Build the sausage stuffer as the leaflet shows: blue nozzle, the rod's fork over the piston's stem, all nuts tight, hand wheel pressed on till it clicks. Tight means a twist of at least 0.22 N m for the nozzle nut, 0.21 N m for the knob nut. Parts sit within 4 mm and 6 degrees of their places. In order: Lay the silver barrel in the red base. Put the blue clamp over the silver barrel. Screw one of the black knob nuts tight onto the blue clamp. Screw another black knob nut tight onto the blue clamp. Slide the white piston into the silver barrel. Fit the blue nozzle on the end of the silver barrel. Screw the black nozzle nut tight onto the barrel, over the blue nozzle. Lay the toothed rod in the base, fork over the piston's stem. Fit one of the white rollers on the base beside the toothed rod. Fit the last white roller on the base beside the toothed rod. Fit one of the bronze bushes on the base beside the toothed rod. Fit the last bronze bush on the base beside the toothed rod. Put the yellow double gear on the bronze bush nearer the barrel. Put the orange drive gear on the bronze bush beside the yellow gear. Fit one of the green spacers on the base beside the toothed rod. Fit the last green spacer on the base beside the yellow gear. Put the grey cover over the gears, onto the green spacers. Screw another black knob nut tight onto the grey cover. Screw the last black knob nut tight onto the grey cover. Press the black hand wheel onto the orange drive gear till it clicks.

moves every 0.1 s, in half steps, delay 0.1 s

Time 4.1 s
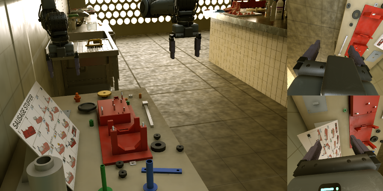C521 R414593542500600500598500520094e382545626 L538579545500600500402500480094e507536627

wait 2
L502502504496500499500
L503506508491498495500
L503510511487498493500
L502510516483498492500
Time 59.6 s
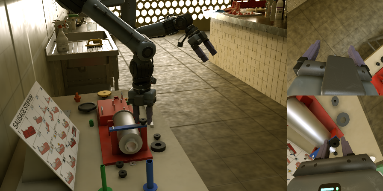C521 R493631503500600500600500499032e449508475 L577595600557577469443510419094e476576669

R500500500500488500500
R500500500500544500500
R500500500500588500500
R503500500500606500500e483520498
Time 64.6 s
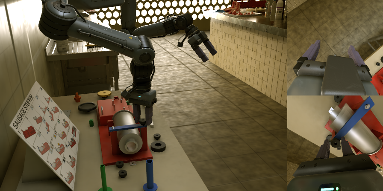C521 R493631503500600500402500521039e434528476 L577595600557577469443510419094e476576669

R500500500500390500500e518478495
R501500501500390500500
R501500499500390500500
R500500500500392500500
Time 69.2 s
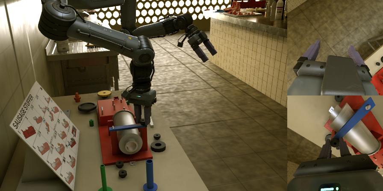C521 R493631504500600500430499572028e432531477 L577595600557577469443510419094e476575669

R500498497499608501500e493512504
R501498499500604500500
R503498500500580500500
R504498498500552500500
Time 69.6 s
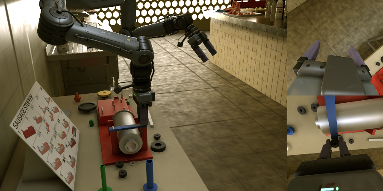C521 R493631504499600500489500599027e430534478 L577595600557577469443510419094e476576669

R501500499500490500500
hold
hold
hold
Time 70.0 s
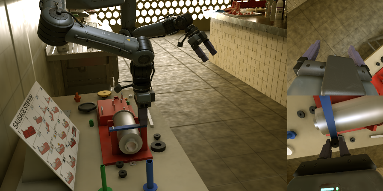C521 R493631504499600500482500598027e430534478 L577595600557577469443510419094e476576669

hold
R501500499500524500500
R501500499500548500500
R501500499499558499500
R501500499499562499500
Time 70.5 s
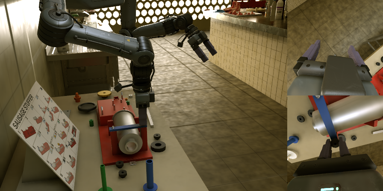C521 R493631504499600500504500600027e429536479 L577595600557577469443510419094e476576669

R501500499500564500500
R501500499500560500500
R500500497500540500500
hold
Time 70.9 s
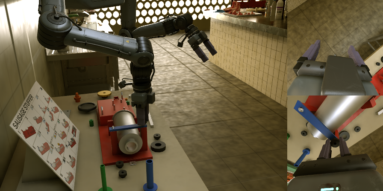C521 R493631504500600500546500589028e428538480 L577595600557577469443510419094e476576669

R499500499
hold
R499500499499502501510
R499500499499502501509
hold
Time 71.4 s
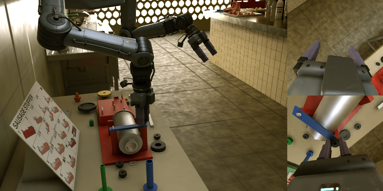C521 R493631504499600500547500588028e428538480 L577595600557577469443510419094e476576669

hold
hold
hold
hold
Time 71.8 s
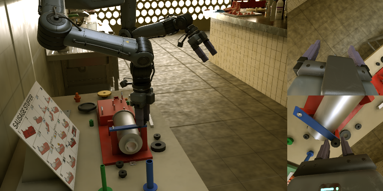C521 R493631503499600500547500588037e428538480 L577595599557577469443510419094e476576669

hold
hold
R500482500e500486492
R498466496500498500500e501470482
R491462475500488500500e493454472
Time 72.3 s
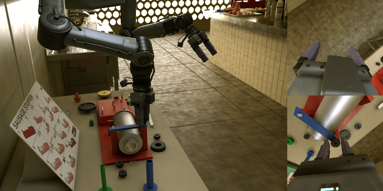C521 R493629503499600500547500588037e429535478 L577595600557577469443510419094e476575669

R479468455500476500503e478452471
R468480437500470500500e462460476
R462494429500466500500e456468480
R462500426500464500500
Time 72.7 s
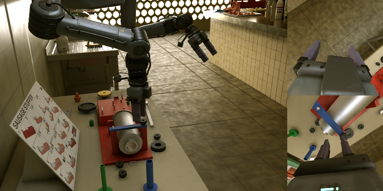C521 R487623490500600500527500596040e422526473 L577595600557577469443510419094e476575669

R462502426500464500500
R465508429500464500500
R468516437500462500500
R474526446500462500500
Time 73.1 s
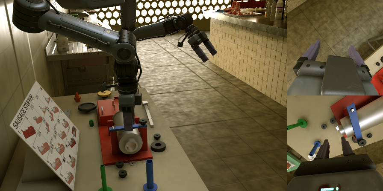C521 R480624476500600500502500600040e414522471 L577595599557577469443510419094e476576668

R477536454500464500503
R482552467500464500500
R488568478499464499504
R494578486499464499500
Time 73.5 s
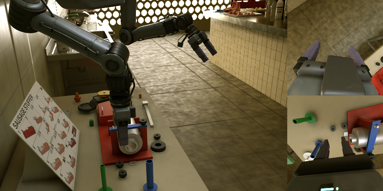C521 R475634467500600500474500597040e415525472 L577595599557577469443510419094e476576669

R495580490500468500500
R497564494500478500500
R500542497499490499500
R499522499
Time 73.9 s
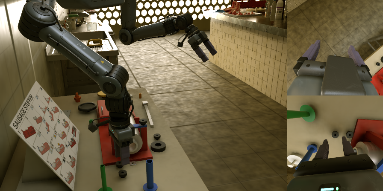C521 R475649465500600500455500589044e420531475 L577595600557577469443510419094e476575669

hold
hold
hold
R500518497e511504502
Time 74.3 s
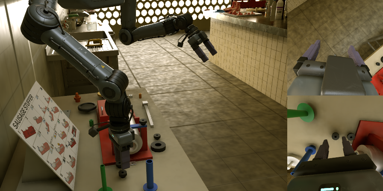C521 R474651465500600500455500589044e420532475 L577595600557577469443510419094e476575669

R500536497
R500540500
R500536503
R499530501
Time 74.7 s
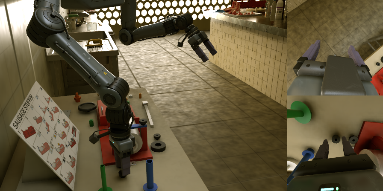C521 R474660465500600500455500589044e424536478 L577595600557577469443510419094e476576669

R500522500
R499512499
hold
R500500500
